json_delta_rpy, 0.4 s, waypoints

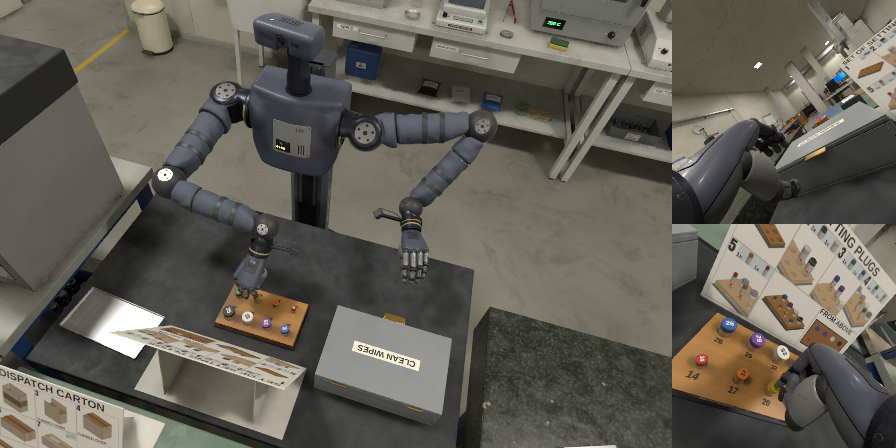R 533 28 868, 1 1 -100, 98 -19 1, 0, tips 21 44 80, 16 52 126, 6 44 75, -10 40 66, -22 39 60. L 396 440 958, 70 15 -69, -68 -15 -72, 50, tips 15 -15 124, 21 -79 126, 4 -79 125, -12 -80 122, -27 -82 110. Base. Camera 1116 362 2005, -62 -12 -77, -27 96 6

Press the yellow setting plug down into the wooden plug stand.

{"right": {"position": {"x": 0.1, "y": -15.9, "z": 17.0}, "rotation": {"roll": -0.3, "pitch": 0.4, "yaw": -0.1}, "thumb": {"thumb_x": 0.4, "thumb_y": 1.0, "thumb_z": -0.3}, "index": {"index_x": 0.1, "index_y": -0.7, "index_z": -0.2}, "middle": {"middle_x": 0.0, "middle_y": 0.0, "middle_z": -0.1}, "ring": {"ring_x": 0.0, "ring_y": -0.3, "ring_z": 0.0}, "little": {"little_x": 0.3, "little_y": 0.0, "little_z": 0.3}}, "left": {"position": {"x": 1.0, "y": -0.4, "z": -0.1}, "thumb": {"thumb_x": 0.2, "thumb_y": -0.5, "thumb_z": 0.0}, "index": {"index_x": 0.0, "index_y": -0.2, "index_z": 0.0}, "middle": {"middle_x": 0.0, "middle_y": -0.1, "middle_z": 0.0}, "ring": {"ring_x": 0.0, "ring_y": -0.2, "ring_z": 0.0}, "little": {"little_x": 0.1, "little_y": 0.0, "little_z": 0.0}}}
